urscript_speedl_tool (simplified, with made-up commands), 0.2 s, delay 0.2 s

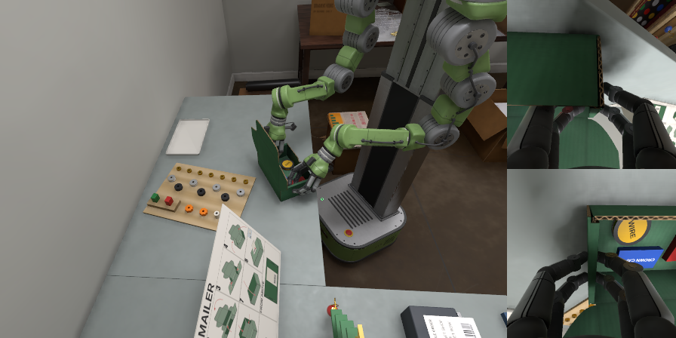R 7 806 830, -22 96 -15, 41 -5 -91, 3, tips 19 -10 146, 18 9 146, -18 8 146, -18 -11 146. L 93 803 640, -65 71 -28, 39 0 -92, 23, tips 19 20 147, 18 -19 147, -18 -18 147, -18 18 146. Base. Camera 852, -6 73 68, 100 8 0

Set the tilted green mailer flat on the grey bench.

right: speedl(in_tool([0.000, 0.000, 0.000, 0.00, 0.00, 0.00]), a=5)
right: rq_move(255)
right: set_thumb([0.000, 0.000, 0.000])
right: set_index([0.000, 0.000, 0.000])
right: set_middle([0.000, 0.000, 0.000])
right: set_ring([0.000, 0.000, 0.000])
left: speedl(in_tool([0.000, 0.000, 0.000, 0.00, 0.00, 0.00]), a=5)
left: rq_move(240)
left: set_thumb([0.000, -0.015, 0.000])
left: set_index([0.000, 0.017, 0.000])
left: set_middle([0.000, 0.014, 0.000])
left: set_ring([0.000, -0.014, 0.000])
set_base([0.000, 0.000, 0.00])
